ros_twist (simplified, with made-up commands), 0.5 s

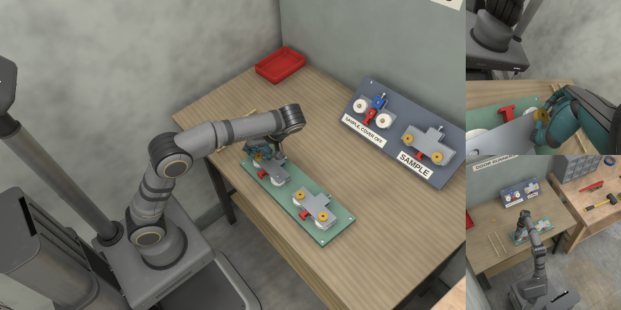R 434 -24 41, 0 0 -100, -49 87 0, 11, tips 14 23 90, 15 55 91, 5 36 62. Base. Camera 102 -608 891, 25 59 -77, 80 -57 -17

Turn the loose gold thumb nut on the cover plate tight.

twist: {linear: {x: 0.000, y: -0.002, z: -0.003}, angular: {x: -0.01, y: 0.00, z: -1.90}}
gripper: {position: 0.000}
thumb: {thumb_x: 0.003, thumb_y: 0.024, thumb_z: -0.015}
index: {index_x: 0.005, index_y: -0.019, index_z: -0.015}
middle: {middle_x: 0.000, middle_y: 0.000, middle_z: -0.009}
cmd_vel: {linear: {x: 0.000, y: 0.000}, angular: {z: 0.000}}
